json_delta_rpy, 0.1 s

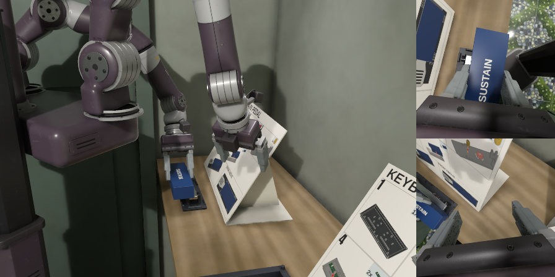R 237 -434 207, 49 3 -87, 4 -100 -1, 94. L 281 -203 87, -34 -35 -87, -71 70 0, 57. Base. Camera -455 -775 522, 80 51 -32, 54 -84 1

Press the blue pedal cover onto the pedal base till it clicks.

{"right": {"position": {"x": -0.4, "y": 0.0, "z": 0.1}}, "left": {"position": {"x": 9.9, "y": -2.0, "z": -1.0}, "rotation": {"roll": -0.4, "pitch": 0.0, "yaw": -0.5}, "grip": 0.50}}
